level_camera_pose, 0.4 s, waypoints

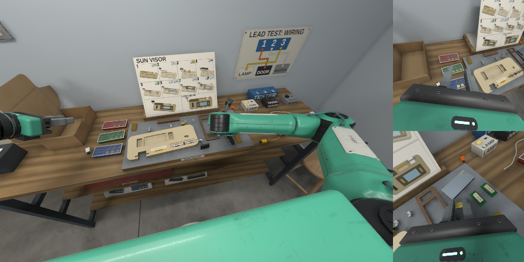R 132 488 501, 22 67 71, 95 0 -30, 19. L -459 321 340, 18 59 79, 97 1 -23, 30. Base. Head -12 48. Camera 560, 0 74 67, 100 0 0
R533622375522567571595500470019 L385580335518559579597501477030 B500500500 E500500

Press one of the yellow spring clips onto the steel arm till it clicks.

R507619357493567574600500510000
